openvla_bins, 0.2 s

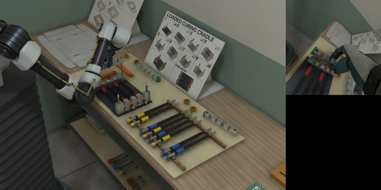R -169 -148 1889, -3 78 62, -58 -52 62, 15, tips 15 32 124, 23 61 125, 6 61 125, -10 43 56, -22 42 51. Base. Camera 1138, 0 -81 -59

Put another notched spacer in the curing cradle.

129 131 130 128 128 128 0 128 128 128 128 128 128 128 128 128 128 128 128 128 128 128 128 128 128
